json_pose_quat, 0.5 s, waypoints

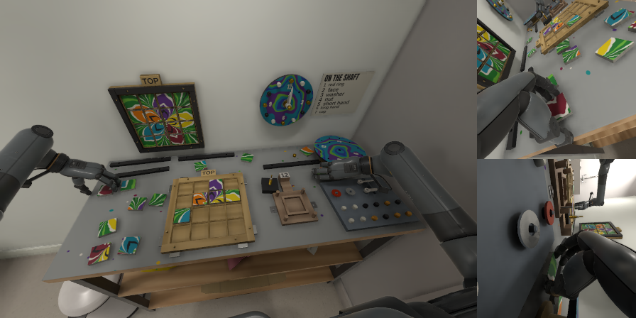R 530 -447 18, 70 11 -70, -6 99 10, 42, tips 17 20 123, 27 81 125, 6 76 124, -13 40 64. L 623 392 16, 0 0 -100, -7 100 0, 73, tips 17 -3 124, 28 -91 125, 6 -94 125, -13 -40 67. Base. Camera 130 -17 548, 71 -15 -69, -21 -98 0
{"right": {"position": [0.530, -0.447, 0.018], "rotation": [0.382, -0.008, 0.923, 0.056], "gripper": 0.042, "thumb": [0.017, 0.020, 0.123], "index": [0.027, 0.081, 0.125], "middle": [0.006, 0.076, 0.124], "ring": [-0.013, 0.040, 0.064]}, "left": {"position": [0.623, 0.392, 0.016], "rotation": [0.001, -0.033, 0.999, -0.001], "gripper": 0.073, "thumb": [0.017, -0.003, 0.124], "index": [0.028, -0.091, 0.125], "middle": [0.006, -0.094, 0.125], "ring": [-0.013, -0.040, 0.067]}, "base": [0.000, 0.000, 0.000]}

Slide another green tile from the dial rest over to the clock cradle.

{"right": {"position": [0.530, -0.440, 0.017], "rotation": [0.376, -0.008, 0.925, 0.055], "gripper": 0.025, "thumb": [0.017, 0.028, 0.122], "index": [0.026, 0.072, 0.124], "middle": [0.006, 0.071, 0.123], "ring": [-0.013, 0.040, 0.059]}, "left": {"position": [0.624, 0.393, 0.014], "rotation": [-0.004, -0.034, 0.999, 0.004], "gripper": 0.061, "thumb": [0.017, -0.008, 0.124], "index": [0.027, -0.084, 0.125], "middle": [0.006, -0.087, 0.125]}, "base": [0.000, 0.000, 0.001]}
